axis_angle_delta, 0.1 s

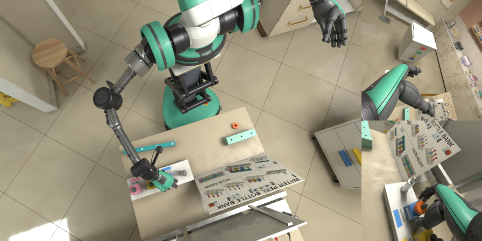R 526 -412 120, -1 0 -100, 86 51 -1, 47, tips 15 16 124, 24 78 125, 6 78 126, -10 40 64, -22 39 58. L 384 315 545, 86 -39 -34, -22 -87 44, 96, tips 15 12 123, 21 -106 124, 4 -106 125, -13 -107 122, -28 -104 102. Base. Camera 543 -349 1110, -24 12 -96, 45 89 0

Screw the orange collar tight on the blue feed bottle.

right position: 0.1 0.0 0.1; rotation: 0.01 -0.02 1.00 27.1; gripper: 4.6; thumb: -0.1 0.0 0.0; index: 0.0 -0.1 0.0; middle: 0.0 0.0 0.0; ring: 0.0 0.0 0.1; little: 0.0 0.0 0.2
left position: 0.1 0.0 0.0
base: 0.0 0.0 0.0
